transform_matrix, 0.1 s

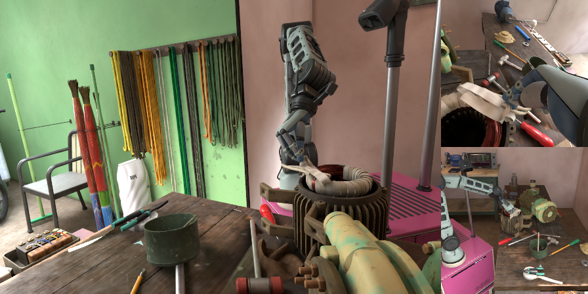R 486 388 223, -8 42 -90, 100 5 -6, 0, tips 15 41 104, 23 40 105, 5 35 104, -8 36 47, -18 35 43. Camera 780 979 419, -18 -95 -24, -98 20 -7
matrix: -0.019 0.997 -0.079 0.486 0.906 0.051 0.421 0.388 0.423 -0.064 -0.904 0.223; gripper: 0.000; thumb: 0.015 0.041 0.104; index: 0.023 0.040 0.105; middle: 0.005 0.035 0.104; ring: -0.008 0.036 0.047; little: -0.018 0.035 0.043

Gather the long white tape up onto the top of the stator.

matrix: -0.019 0.997 -0.079 0.486 0.906 0.051 0.421 0.388 0.423 -0.064 -0.904 0.224; gripper: 0.010; thumb: 0.013 0.024 0.105; index: 0.021 0.055 0.106; middle: 0.006 0.057 0.106; ring: -0.008 0.034 0.052; little: -0.018 0.034 0.047
